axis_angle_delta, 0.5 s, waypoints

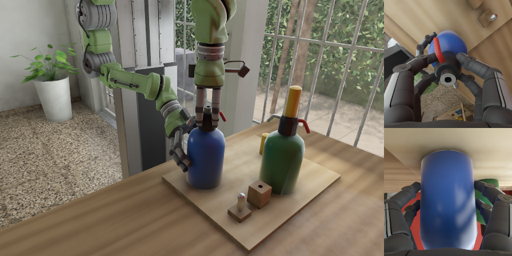R 482 -115 78, 80 11 -59, -13 99 0, 87, tips 18 -53 147, 18 51 146, -18 55 146, -18 -56 146. L 497 -114 202, 0 0 -100, 78 -62 0, 28, tips 20 21 146, 18 -23 146, -18 -21 146, -18 22 146. Base. Camera 983 -494 478, -74 51 -44, 56 83 2

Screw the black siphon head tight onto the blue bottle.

right position: -2.8 -0.4 1.0; rotation: 0.22 0.67 0.71 0.6; gripper: 9.7; thumb: 0.0 -0.6 0.0; index: 0.0 0.8 0.0; middle: 0.0 0.6 0.0; ring: 0.0 -0.6 0.0
left position: 0.2 1.9 4.7; rotation: 0.01 0.04 1.00 6.1; gripper: 4.9; thumb: -0.2 0.8 0.1; index: 0.0 -0.7 0.0; middle: 0.0 -0.9 0.0; ring: 0.0 0.8 0.0
base: 0.0 0.0 0.0
